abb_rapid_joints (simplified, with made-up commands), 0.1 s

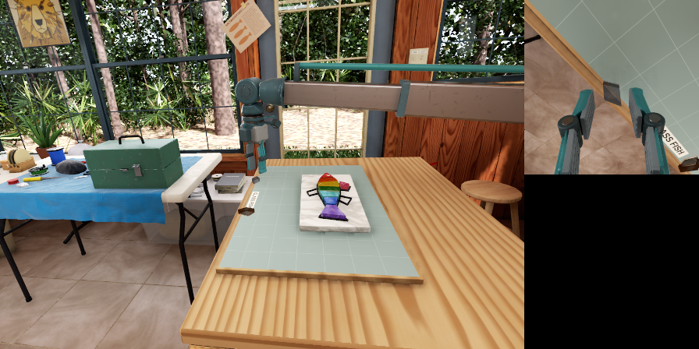R joints 22 94 253 260 0 -95 116, 950 -360 60, 0 0 -100, -67 74 0, 36. Torso joints 603. Base. Camera 944 466 346, -1 -93 -36, -100 3 -6
MoveAbsJ [21.8,94.4,253.1,260.3,-0.2,-94.6,115.8], v10, fine, tool0;
g_MoveTo 36.4;
Set_torso [602.9];
Set_base [0.0,0.0,0.0];

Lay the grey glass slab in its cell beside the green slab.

MoveAbsJ [21.7,93.5,252.6,259.8,-0.2,-93.7,115.8], v60, fine, tool0;
Set_base [0.0,0.2,0.0];
